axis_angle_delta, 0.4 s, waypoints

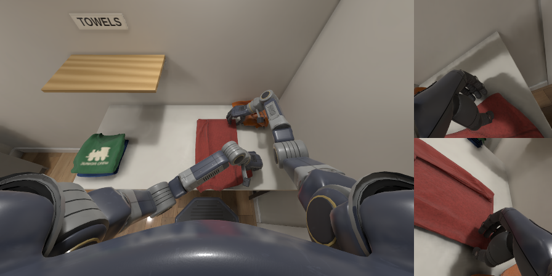R 591 -164 23, 1 9 -100, 17 98 9, 28, tips 15 25 124, 21 69 125, 4 68 125, -13 69 122, -27 71 109. L 306 -209 30, 0 0 -100, -17 98 0, 34, tips 15 -22 124, 21 -71 125, 4 -71 125, -12 -72 122, -27 -73 109. Base. Head 0 60. Camera 100 -2 695, 50 0 -87, 0 -100 0

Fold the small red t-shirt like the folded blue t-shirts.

right position: 0.3 0.0 -0.8; rotation: -1.00 0.04 0.06 1.2; gripper: 2.8; thumb: 0.0 0.0 0.0; index: 0.0 0.1 0.0; middle: 0.0 0.1 0.0; little: 0.0 0.0 0.0
left position: 0.0 0.1 -1.2; rotation: -0.45 -0.70 -0.55 0.1; thumb: 0.0 0.0 0.0; middle: 0.0 0.0 0.0; ring: 0.0 0.0 0.0; little: 0.0 0.0 0.0
base: 0.0 0.0 0.0
head: -0.1 -0.1
